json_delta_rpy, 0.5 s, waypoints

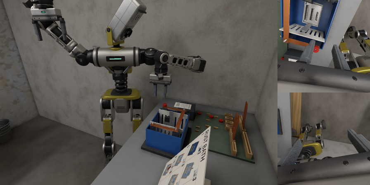R 314 -255 564, 0 0 -100, 0 -100 0, 110. L 287 267 252, 0 0 -100, -34 -94 0, 42. Base. Camera 1059 177 601, -92 -4 -39, -3 100 -2

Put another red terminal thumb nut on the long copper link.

{"right": {"position": {"x": -0.3, "y": 0.4, "z": 0.2}}, "left": {"position": {"x": -12.9, "y": 77.2, "z": 19.1}, "rotation": {"roll": -0.1, "pitch": -0.1, "yaw": 33.5}}}
